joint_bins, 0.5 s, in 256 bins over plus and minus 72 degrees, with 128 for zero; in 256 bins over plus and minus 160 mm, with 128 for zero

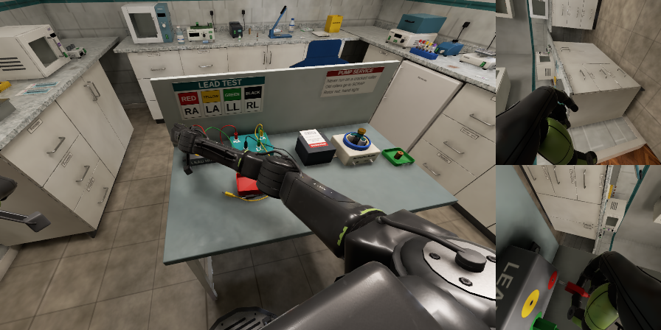R joints 65 4 -63 46 4 -40 -11, 769 -86 80, 66 -54 -52, 63 78 -1, 2, tips 18 34 106, 19 58 108, 7 44 65, -10 43 57, -22 41 52. L joints 79 65 -76 119 -146 87 -159, 516 375 201, 18 68 -71, -97 25 0, 47, tips 15 -4 123, 15 -89 124, 6 -43 74, -10 -40 66, -22 -39 59. Torso joints 446. Base. Camera 98 -32 557, 63 -30 -71, -42 -91 0

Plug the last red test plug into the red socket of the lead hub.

126 127 128 127 125 129 130 1 128 128 128 128 128 128 128 128 128 128 128 128 128 128 128 128 128 128 128 128 128 128 125 128 128 128 128 128 128 128 128 128 128 128 128 128 128 128 128 128 128 128
